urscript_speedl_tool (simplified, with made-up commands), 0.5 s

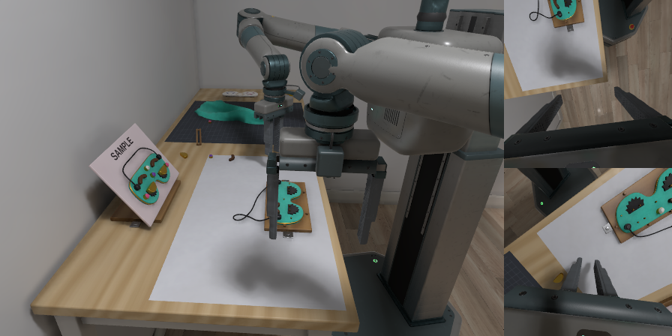R 67 449 979, 0 100 1, -71 1 -71, 30. L 103 334 419, 0 100 0, 100 0 -9, 128. Base. Camera 516, 0 47 88, 100 0 0

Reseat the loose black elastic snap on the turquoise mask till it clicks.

right: speedl(in_tool([0.124, 0.156, 0.008, 0.01, -0.01, -1.04]), a=5)
right: rq_move(196)
left: speedl(in_tool([-0.001, 0.000, 0.000, 0.00, 0.00, 0.00]), a=5)
left: rq_move(0)
set_base([0.000, 0.000, 0.000])
